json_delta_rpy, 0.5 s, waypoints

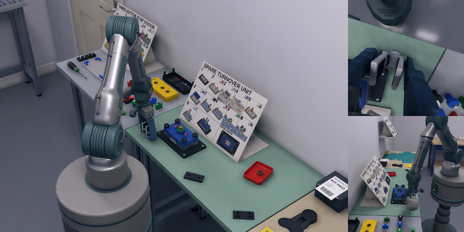R 441 234 878, -1 -1 -100, 21 98 -1, 66. Base. Camera -745 -1081 2218, 59 56 -58, 68 -74 -2

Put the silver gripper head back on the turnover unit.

{"arm": {"position": {"x": -0.5, "y": -1.7, "z": -3.8}, "rotation": {"roll": 0.1, "pitch": -0.2, "yaw": 0.0}, "grip": 0.29}, "base": {"forward": -0.1, "left": -0.1, "turn_left": 0.0}}
